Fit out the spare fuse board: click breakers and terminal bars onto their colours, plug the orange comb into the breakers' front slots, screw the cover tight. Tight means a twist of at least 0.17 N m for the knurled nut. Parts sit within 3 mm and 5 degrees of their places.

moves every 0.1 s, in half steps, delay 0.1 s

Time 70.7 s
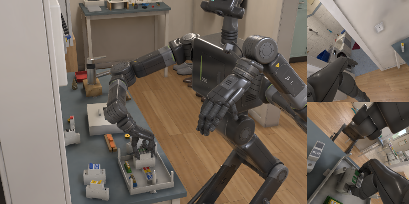C526 R494725593507598479596499527025t515519624i514573625m506545563r490543556l478542551e469671668 L546630492500600500586500551096t515512623i521394624m504394625r487393622l472396602e620638510

R500520502
R498504502
R498494502e498492498
R500488502t502517497
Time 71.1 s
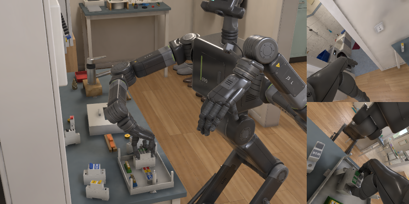C526 R494725593506598480596499527026t515518624i514573625m506545563r490543556l478542551e468670668 L546631492500600500586500551096t515512623i521394624m504394625r487393622l472396602e620638510

R500490502
hold
hold
hold
R500494502t500513498i502487497
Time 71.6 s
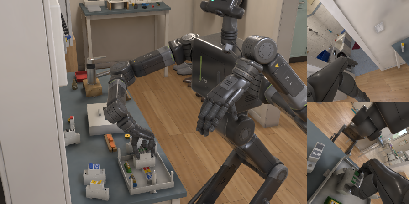C526 R494725593507598481596498527027t516518624i515574625m506545563r490543556l478542551e468670668 L546631492500600500586500551096t515512623i521394624m504394625r487393622l472396602e620638510

Rt500504499i501496499
R500496502t500499500i500501500
Rt500499500
Rt500498500i500502500
R501494504t500498500i500502500
R499472504t500494500i500506500m500499502r500499501l500499501
R495444507500502500500t500497500i500503500m500499505r500498503l500500502
